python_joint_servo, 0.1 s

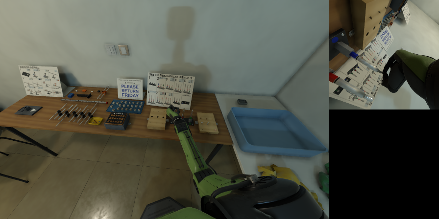R joints 13 8 80 -7 -82, 676 -272 163, 77 -63 -4, 63 77 -4, 0, tips 14 39 106, 19 52 109, 7 45 63, -10 44 56. Torso joints 760. Base. Head -17 45. Camera 127 -23 737, 67 -20 -71, -29 -96 0
arm.servo_j([0.233, 0.144, 1.397, -0.119, -1.434])
arm.gripper.move(0.000)
arm.move_thumb(0.014, 0.039, 0.106)
arm.move_index(0.019, 0.052, 0.109)
arm.move_middle(0.007, 0.045, 0.063)
arm.move_ring(-0.010, 0.044, 0.056)
torso.move(0.760)
base.move(0.000, 0.000, 0.000)
head.move(-0.293, 0.791)

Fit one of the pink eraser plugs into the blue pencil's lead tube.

arm.servo_j([0.238, 0.145, 1.388, -0.125, -1.394])
arm.move_thumb(0.020, 0.061, 0.089)
arm.move_index(0.024, 0.031, 0.090)
arm.move_ring(-0.010, 0.043, 0.057)
